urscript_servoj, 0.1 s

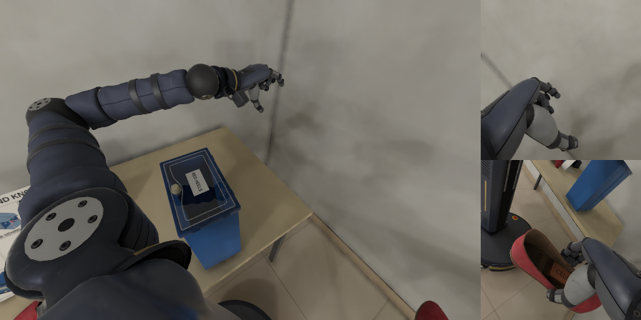R joints 72 88 -97 118 117 -58 -85, 320 -318 154, 0 0 -100, -15 99 0, 56, tips 15 13 124, 21 82 125, 4 85 126, -12 86 122, -28 79 109. L joints 91 84 -80 123 48 -33 49, 569 302 454, 62 -17 -77, -74 20 -64, 54, tips 15 1 124, 15 -94 126, 6 -44 74, -10 -40 66, -21 -39 59. Torso joints 742. Base. Head 39 45. Camera 115 51 695, 55 44 -71, 63 -78 0
servoj([1.2552, 1.5414, -1.7002, 2.0584, 2.0459, -1.0201, -1.4864]) # right
rq_move(106) # right
set_thumb([0.015, 0.013, 0.124]) # right
set_index([0.021, 0.082, 0.125]) # right
set_middle([0.004, 0.085, 0.126]) # right
set_ring([-0.012, 0.086, 0.122]) # right
set_little([-0.028, 0.079, 0.109]) # right
servoj([1.5888, 1.4592, -1.4004, 2.1465, 0.8296, -0.5761, 0.8608]) # left
rq_move(111) # left
set_thumb([0.015, 0.001, 0.124]) # left
set_index([0.015, -0.094, 0.126]) # left
set_middle([0.006, -0.044, 0.074]) # left
set_ring([-0.010, -0.040, 0.066]) # left
set_little([-0.021, -0.039, 0.059]) # left
set_torso([0.742])
set_base([0.000, 0.000, 0.0000])
set_head([0.6803, 0.7864])

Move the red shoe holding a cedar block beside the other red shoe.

servoj([1.2558, 1.5487, -1.6992, 2.0659, 2.0447, -1.0188, -1.4865]) # right
rq_move(146) # right
set_thumb([0.016, 0.049, 0.115]) # right
set_index([0.020, 0.060, 0.122]) # right
set_middle([0.004, 0.071, 0.123]) # right
set_ring([-0.012, 0.083, 0.122]) # right
servoj([1.5900, 1.4648, -1.3989, 2.1534, 0.8289, -0.5772, 0.8627]) # left
rq_move(110) # left
set_thumb([0.015, 0.000, 0.124]) # left
set_base([-0.053, 0.000, 0.0002])
